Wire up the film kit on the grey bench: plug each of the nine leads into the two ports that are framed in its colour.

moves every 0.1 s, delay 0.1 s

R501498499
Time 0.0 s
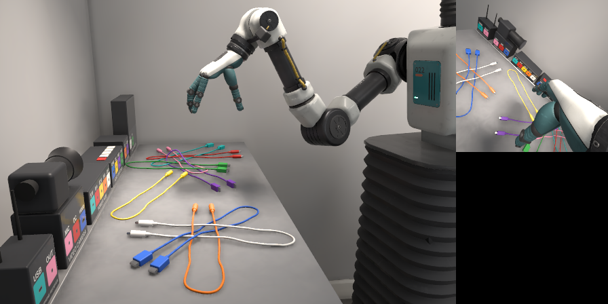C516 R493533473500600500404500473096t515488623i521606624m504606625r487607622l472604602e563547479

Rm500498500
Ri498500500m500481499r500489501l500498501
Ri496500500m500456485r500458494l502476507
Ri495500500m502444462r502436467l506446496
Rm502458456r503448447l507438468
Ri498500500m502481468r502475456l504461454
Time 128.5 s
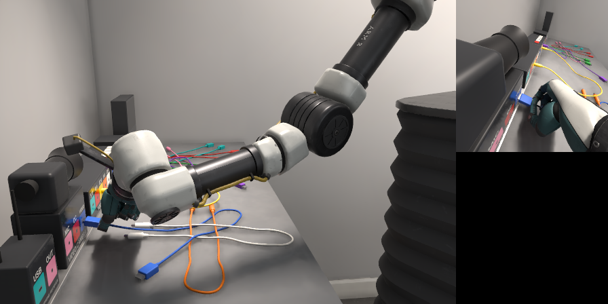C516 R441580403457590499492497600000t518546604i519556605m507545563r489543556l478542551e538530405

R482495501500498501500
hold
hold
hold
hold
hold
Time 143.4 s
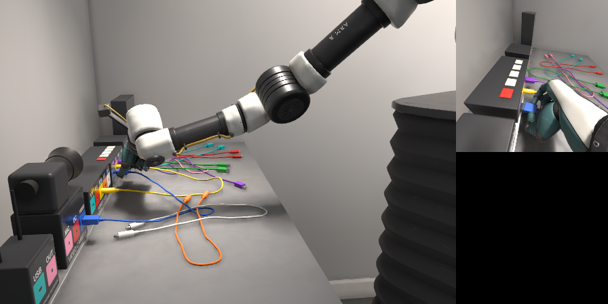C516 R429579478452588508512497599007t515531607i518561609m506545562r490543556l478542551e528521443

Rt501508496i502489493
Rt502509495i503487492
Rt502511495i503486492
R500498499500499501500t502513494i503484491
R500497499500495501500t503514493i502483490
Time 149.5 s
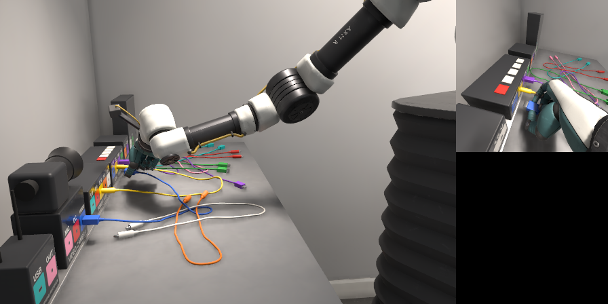C516 R433579479452588503500497600006t517533606i518564608m507544571r490541563l479539557e537524454

R501498499t500506497i501495498
Rm500500497r500500497l501501498
Rm500500497l501501498
hold
Rm500500497r500501497l500500498
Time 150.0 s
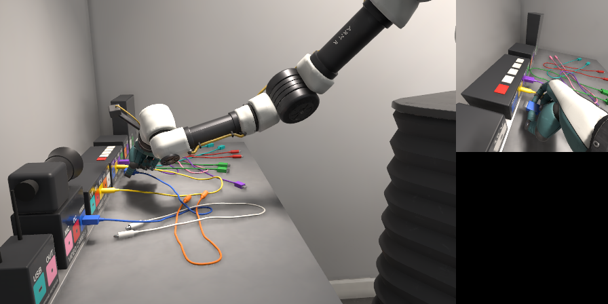C516 R433579479452588503500497600006t517533606i518564608m507544565r490541559l479540553e537524454

hold
R501497499
Rt500506498m500501499r500501499l500501499
hold
hold
R507498498
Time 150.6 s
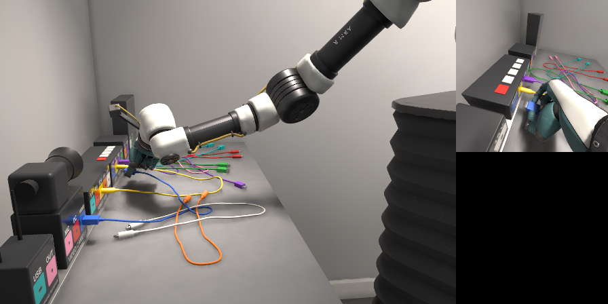C516 R433579479452588503500497600006t516533606i518564608m507545563r490542556l478541551e537524454

R514499497
R523502494499501499500
R529505492498502499500
R530509491498502499500
R526512491t500507496i501493497r500501499
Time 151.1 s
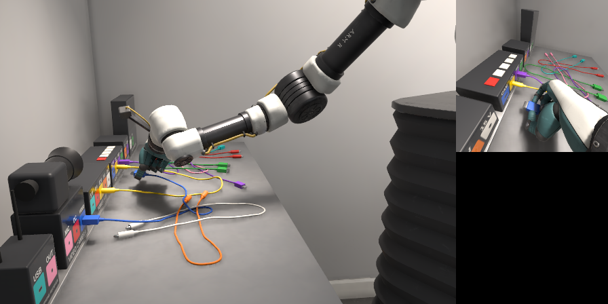C516 R443581476453588502502498600006t516533606i518564608m507545563r490542556l478541551e546526462

R518513493499501500500t500506497i501494498
R511512495
R505509497
R501506499t501504498i501496498
R500502499t500501499i500498499
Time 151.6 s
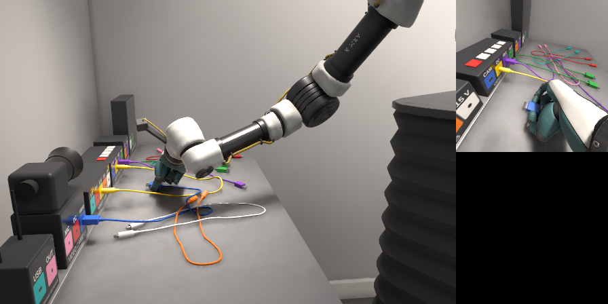C516 R450588474453588502503500600006t515534605i518564608m507545563r490543556l478541551e550528461

Rt500499500i500501500
Rt500497500i499503500
Rt500495502i500506500
Rt501492501i499506500m500499505r500498504l500500503
Ri500502500m500498507l500499503
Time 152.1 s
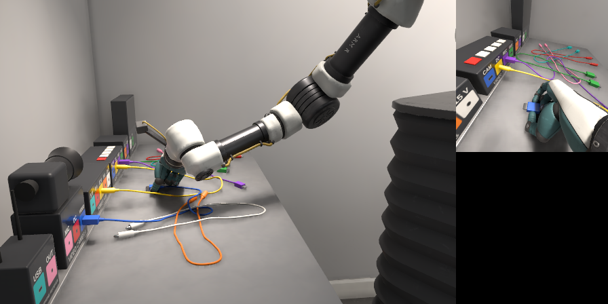C516 R450588473453588502503500600012t515530606i517569608m507545563r490543556l478541551e550528461

Rt502496500m500498508r500498507l501498506
Rm500500506l500499503
Rm500501504l500500503
Rr500500502l500500502
Rm500500502r500500502
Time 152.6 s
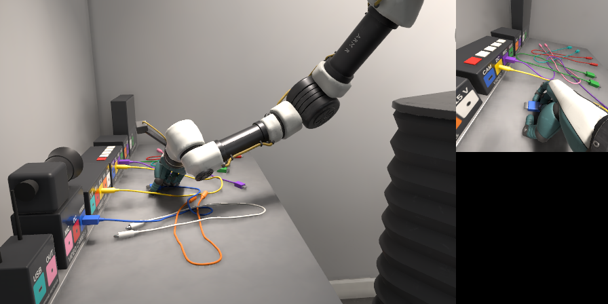C516 R450588473453588502503500600017t517524606i517570608m507543573r490541563l478540557e550528461

Rm499500502r500500502
Rr500500502l500500501
Rm499501502
R502499501500496500500m500501502
R504498503500489500500
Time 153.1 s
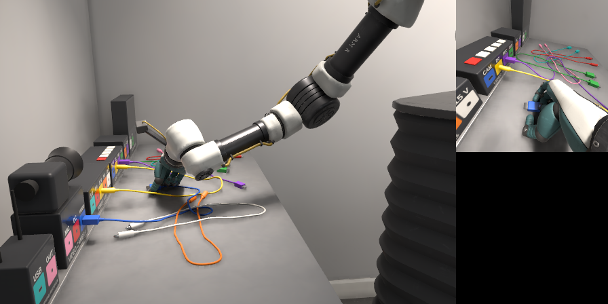C516 R450588473453588501502500600017t517524606i517570608m506543574r490540566l478540559e550528462

R505499504499484500500l501499501
R505499505499482500500
R505500503500486500500t501505500i500494500m500500499
R503500500500493500500
hold
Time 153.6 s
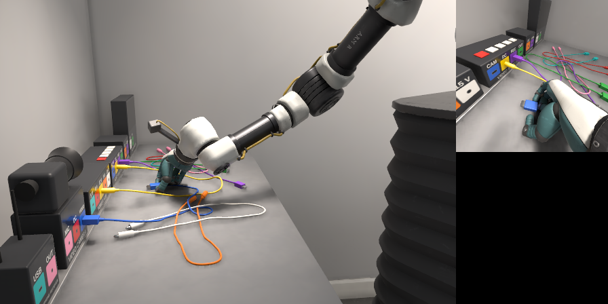C516 R452589475454588489477500597014t517526606i517567608m506544575r490540566l479539560e556522474

R500500499i501495500
Rt500501500i501494500
Rt500497500
R501499499t500501499i500497498
R501497499t500508497i501492496m500500497r500500498l500501498
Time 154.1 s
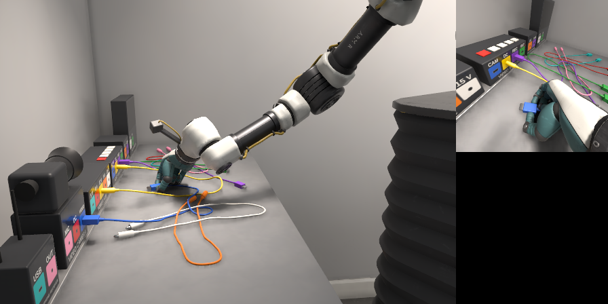C516 R452589475455588489476500597010t518528607i518561608m506544574r490540566l479539560e556522474

R500492499t501514494i502488493r500500497l501500497
R500485499t501511496i502490495m500500497
R500480499t500506498i501494497m500500497r500500497l501500497
R500477499m500500497r500500497
R500480500m500500497l500500497
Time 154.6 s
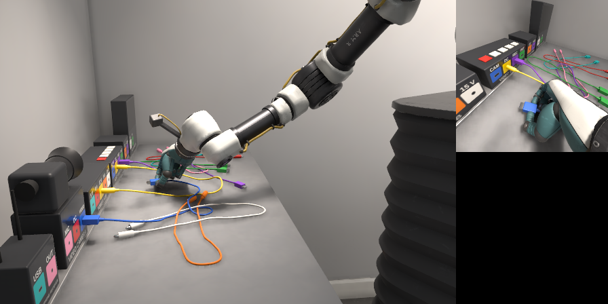C516 R452583475455588489477500597007t518530607i518561608m506544570r491540562l480539556e554516479

R501486499t500505497m500500497r500500497l500500498
R501492499
Rm500500497r499500497l500501498
hold
Rm500500497r500501498l500501498
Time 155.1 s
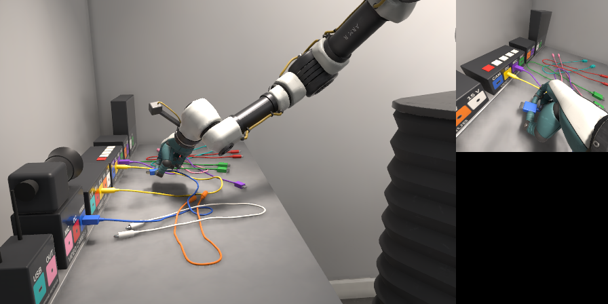C516 R452578475455588489477500597007t518531607i518562608m506544566r490540559l479540553e554512482

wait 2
Rm500501499r499501499l500501499
R500499499
hold
R500498499r500502499
hold
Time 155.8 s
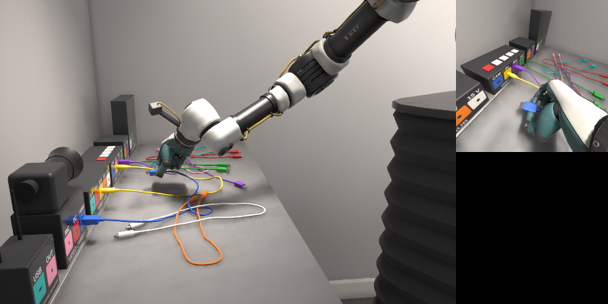C516 R452578475455588489477500597008t518531607i518562608m506545563r490543556l478541551e554513482

hold
R496491500500501500500
R491483501500503500500
R484476502500506500500
R478472503500509499500
R472477505500511499500
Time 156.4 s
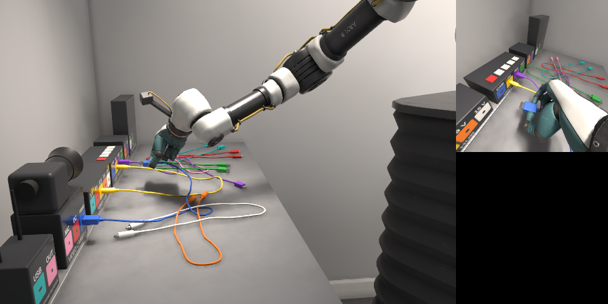C516 R444568477454589493487501599008t518531607i518562608m506545563r490543556l478541551e547511480

R471486505500512499500
R479500504500510499500t499505497i501492496
R488510502500507500500t500507496i502491495
R497520501500504500500t500508496i502489495
R504525501t499505497i501493496
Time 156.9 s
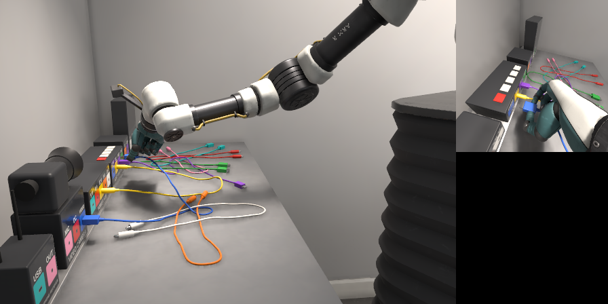C516 R436572479455589498500502600008t518531607i518562608m506545563r490543556l478541551e538520463

R506521500
R504514500
R502506499
hold
hold
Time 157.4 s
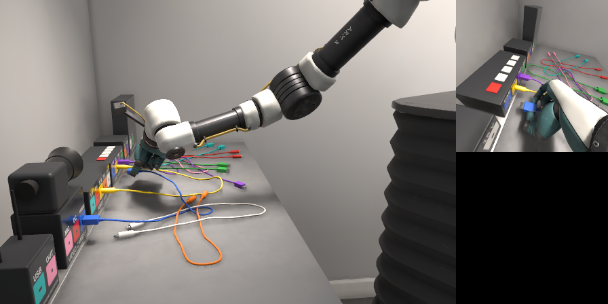C516 R437579479455589499500502600008t518531606i518562608m506545563r490543556l478541551e539523459

hold
hold
hold
R501497501
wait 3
R495498499500500501500
R489498499500500502500
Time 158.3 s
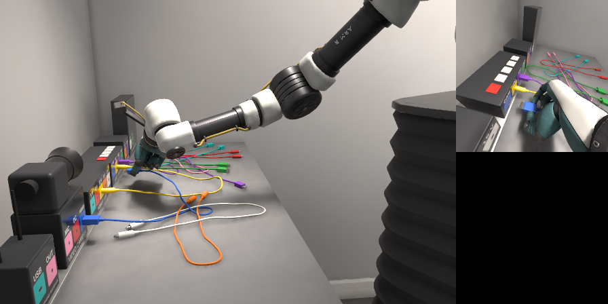C516 R437579480455589499500502600008t518531606i518562608m506545563r490543556l478541551e538523458

R488498498
R491498498
R493497498
R495497499
R495498499500500501500
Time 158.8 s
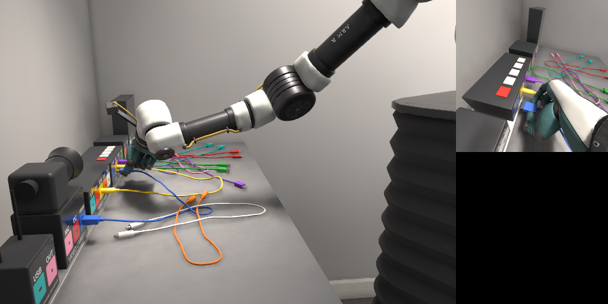C516 R431579479453588498500502600008t518531606i518562608m506545563r490543556l478541551e533522452

R494498499
hold
Ri501492496
Rt501507497i502490496
R499498499t501508496i502489495
